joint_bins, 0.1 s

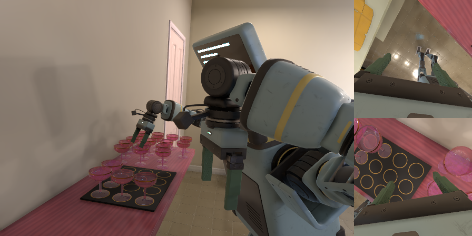R joints 112 92 -79 112 96 -77 0, 433 -480 151, 41 15 -90, 34 -94 0, 101. L joints 157 67 -102 121 -56 108 -122, 325 317 272, 0 0 -100, 0 -100 0, 110. Torso joints 468. Base. Camera 505 718 465, -22 -96 -14, -97 22 6

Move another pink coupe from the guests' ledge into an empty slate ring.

126 136 128 122 132 129 114 234 128 128 128 128 128 128 128 255 128 128 128 128
